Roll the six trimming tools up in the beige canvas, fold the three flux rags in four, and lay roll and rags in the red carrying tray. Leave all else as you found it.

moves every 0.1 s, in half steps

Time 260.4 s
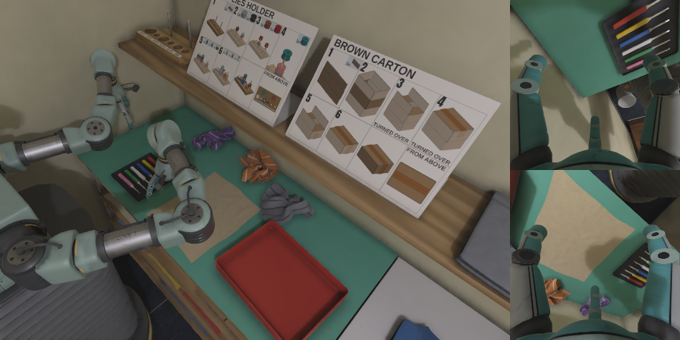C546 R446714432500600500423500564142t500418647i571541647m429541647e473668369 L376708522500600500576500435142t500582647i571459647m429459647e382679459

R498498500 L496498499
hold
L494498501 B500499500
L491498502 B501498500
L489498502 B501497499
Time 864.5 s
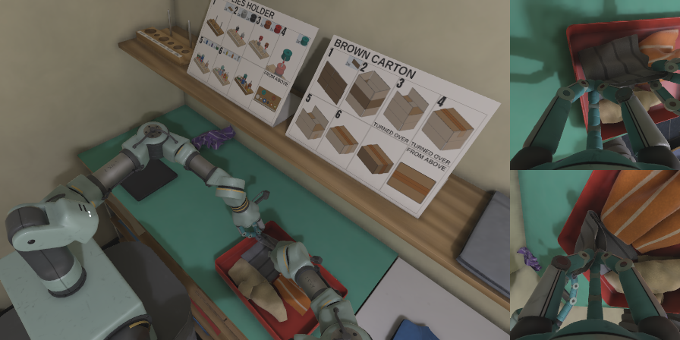C546 R537738388500584554445546430000t500490648i502505647m492505648e551660292 L516737409537593503584468457000t500505648i505497648m491492648e434668441

R480520477498492498500e504514493 L476524477532510513500
R484518480498494498500e500508498 L479520481525508509500
Re500504498 L484512490515506507500
hold
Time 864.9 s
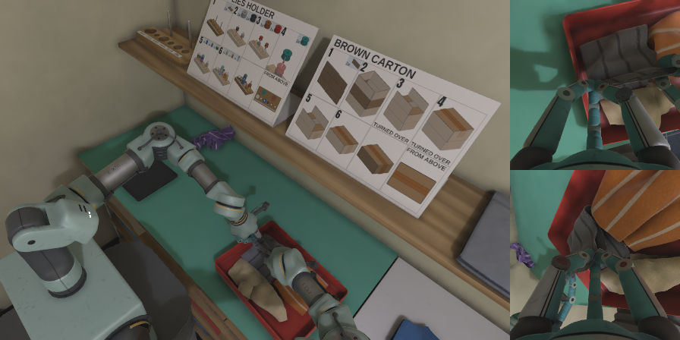C546 R534742385499584554448546428000t500490648i502505647m492505648e551661291 L514741405533593515583479448000t500505648i505497648m491492648e440664436

L492504500504500503500
hold
L494500501
hold
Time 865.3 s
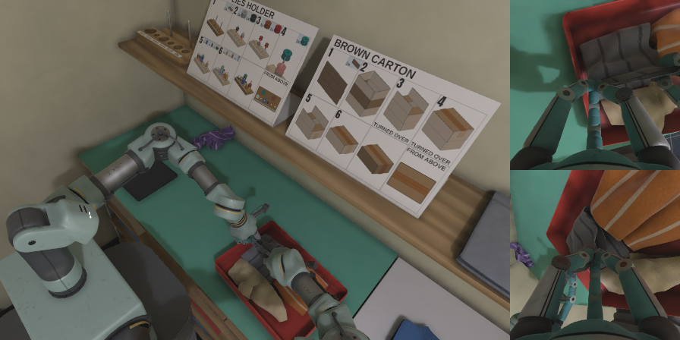C546 R534742385499584554448546428000t500490648i502505647m492505648e551661291 L513741405533593517583480447000t500505648i505497648m491492649e440664436

R499500494500502498500 L492502500504500503500
R494504491503504496500 L488506498510502502500
R489510485504506493500 L484514490518504502500
R485516483506510489500 L479520485526504501500
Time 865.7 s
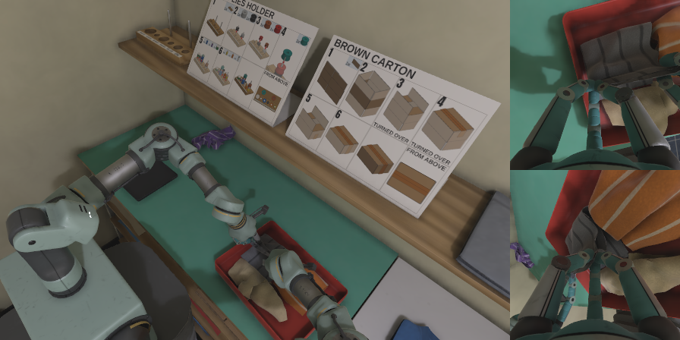C546 R533743384501584555448547429000t500490648i502505647m492505648e551663291 L513742405533592520582482446000t500505648i505497648m491493649e442663434

R482522480509512488500 L477526481530504502500
R482526478511512488500 L475530481530504502500
R482528480510512490500 L475532481530504504500
R484528480510512490500 L477534483526504503500
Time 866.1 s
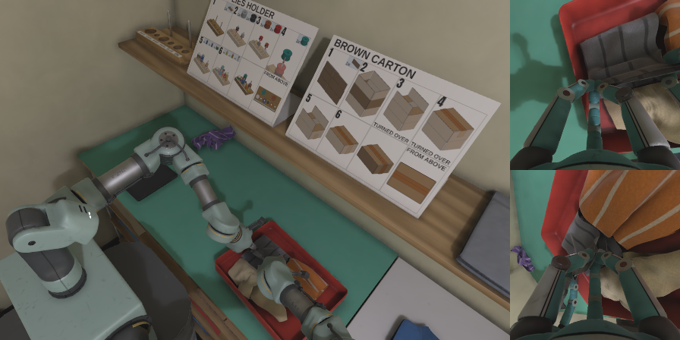C546 R531747381509581559448554434000t500490648i502505647m492505648e552670289 L510746402534588534580492441000t500505648i505497648m491493649e448662428

R487528483508510491500e504554491 L479532485522502503500
R491524486506508493500e504548489 L482528490518502502500
R494516489e500538490 L485520495512500502500
hold
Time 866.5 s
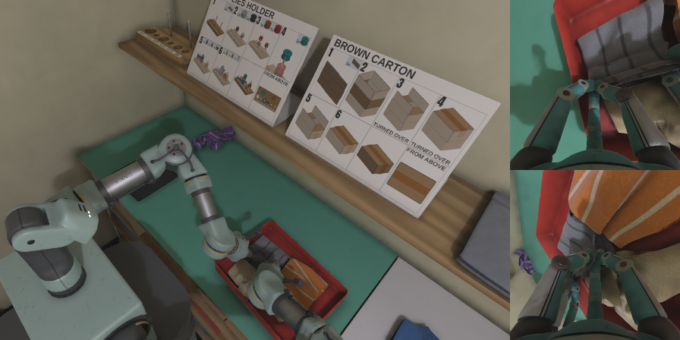C546 R529751380514578561447558438000t500490648i502505647m492505648e552677288 L508750400535584542579498439000t500505648i505497648m491493649e453662423

hold
hold
L491502502502498502500
hold
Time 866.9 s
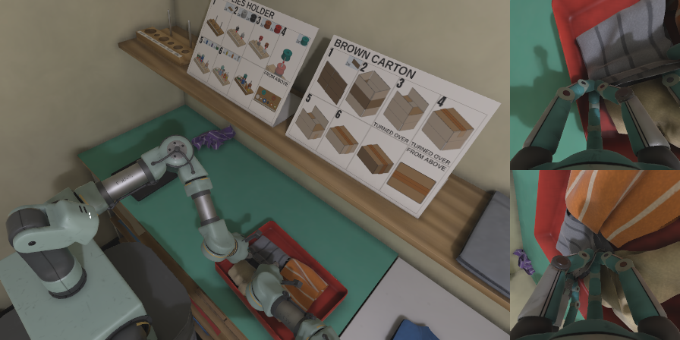C546 R528752379515578561447559438000t500490648i502505647m492505648e552679288 L508751399535583543579499439000t500505648i505497648m491493649e454663422

hold
R499498496 L492502500
R495498497 L493502496t500470479i466520468m536522468
R493498496t500524485i478484480m527485479 Lt500477485i473516477m529518477
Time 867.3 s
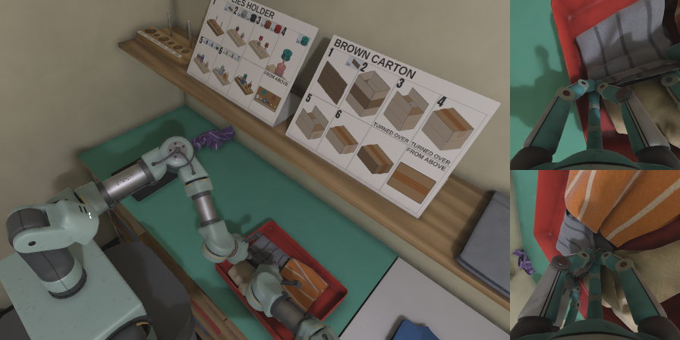C546 R528752379515578561447558438000t500490648i502505647m492505648e552679288 L508751399534583543579499439000t500505648i505497648m491493649e454663421

Rt500510494i494493493m512493492 L493502496t500493493i490506491m514510490
Rt500500498i506500499m501500498 Lt500504498i502499498m502503497
Rt500499498i508500500m499500499 Lt500505499i504498499m501502498
Ri508500501m500500499 Lt500504500i505497500m501501498
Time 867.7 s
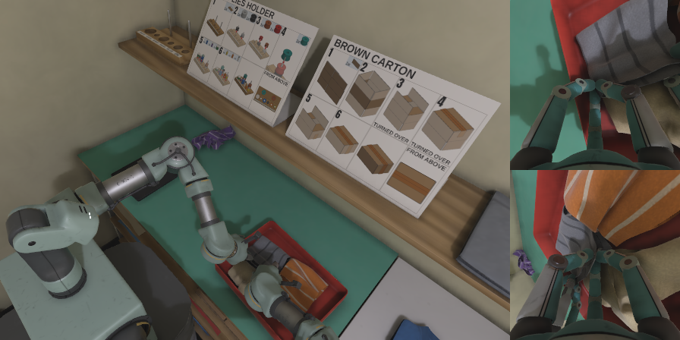C546 R528752379515578561447558439005t500488647i507505646m491505647e552679288 L507752399533584544580500439004t500510647i508496646m491495647e455663421

Rt500498499i508502501m498501499 Lt500505500i505497500m499500499
R496498499i507502501m497501499 Lt500503500i503498500m498499500
Rt500496500i505502501m496502500 Lt500504500i503498500m496498500
R496496497t500498500i501501500 L496496499t500502500m497498500
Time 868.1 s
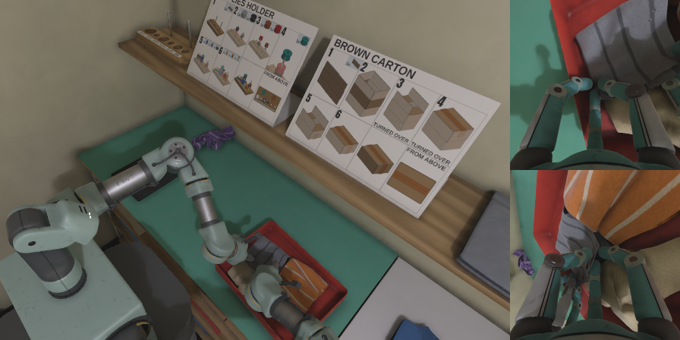C546 R528752379515578561447558439014t500485646i514507647m488507646e552679288 L507752399533584544580500439011t500515647i512493646m488494646e455663421

hold
L496496499
Rt500497500i501502500m498501500 Lt500502500i503498500m497498500
L496496499
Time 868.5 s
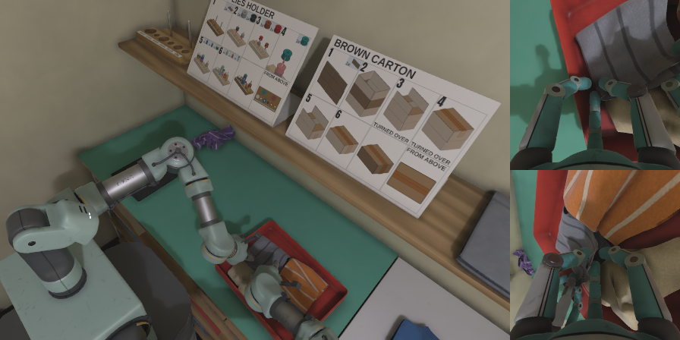C546 R528752378515578561447558439016t500484646i514508647m486508646e552679287 L507752398533584543580500439016t500516647i514492646m486492646e455663421

R496494499t500496500i503502500m496502500 Lt500504500i504498500m496498500
L496494499
R496492499t500497500i503502500m497502500 L496492501t500504500i503498500m497498500
R498492500
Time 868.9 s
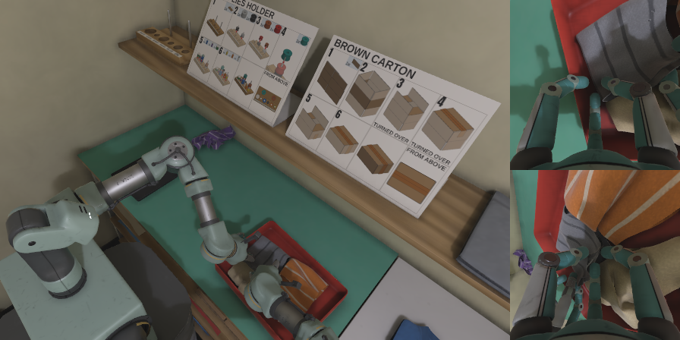C546 R528752378515578561447558439024t500480646i517510647m483510646e552679287 L507751398533584543580500439024t500520647i518490646m482490646e455663421

Ri502501500 L496492501
R498494500
hold
hold
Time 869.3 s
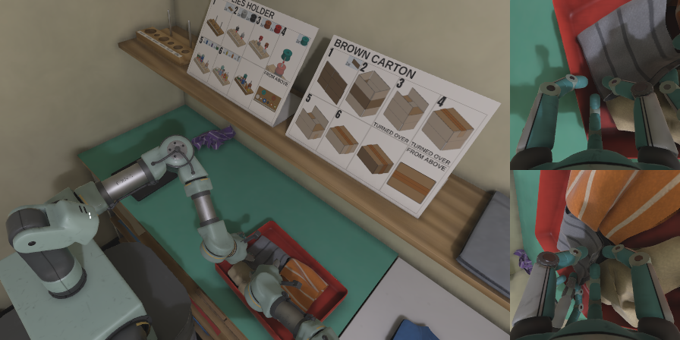C546 R528751378515578561447558439026t500479646i518511647m482510646e552678287 L507750399533584543580500439026t500521647i518489646m482489646e454662421

L498498500
hold
hold
hold
hold
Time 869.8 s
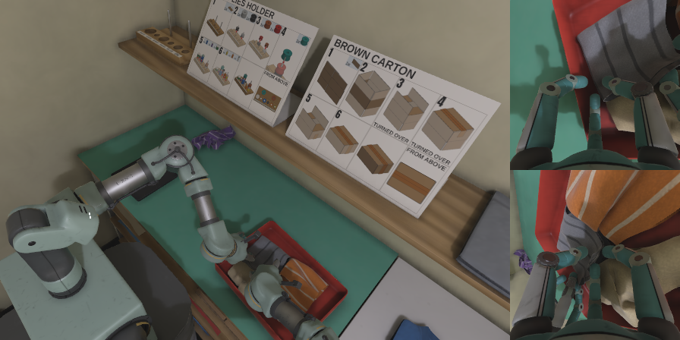C546 R528751378515578561447558439026t500479646i518511647m482510646e552678287 L507751399533584543580500439026t500521647i518489646m482489646e454662421

R496498501
hold
hold
hold
R493492494 L493488494
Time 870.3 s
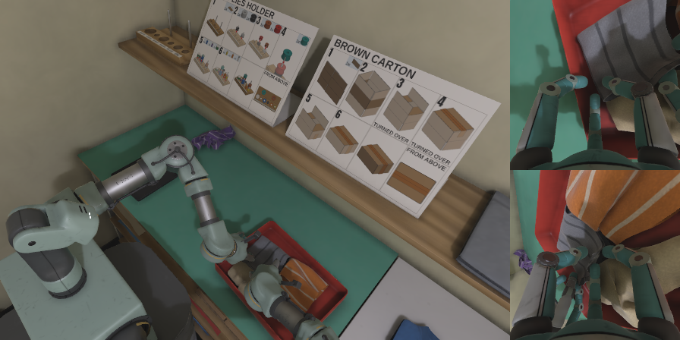C546 R528751379515578561447558439026t500479646i518511647m482510646e552678287 L507751399533584543580500439026t500521647i518489646m482489646e454662421

R488486487 L488480489
R484474480 L484466487
R483466476t500499500m499500500 L481456486
R488458477 L482448488
